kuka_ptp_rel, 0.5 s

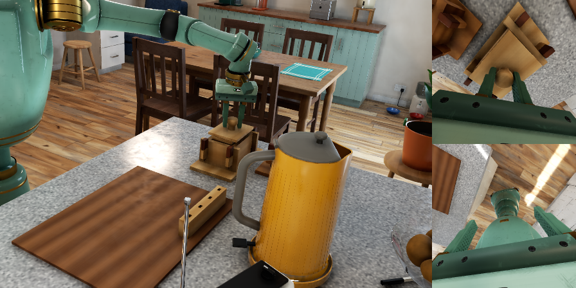R joints 136 19 -91 94 -92 124 -145, 346 -44 447, 0 0 -100, 0 -100 0, 110. L joints 117 110 -113 83 117 -109 -1, 213 695 122, -2 -1 -100, -18 -98 1, 31. Torso joints 425. Base. Camera 1275 375 568, -88 23 -42, 22 97 8

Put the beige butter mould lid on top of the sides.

L: PTP_REL {A1 0.01, A2 0.17, A3 -2.18, A4 0.09, A5 -1.75, A6 3.38, A7 -1.42}
L: GRIP(20.6)
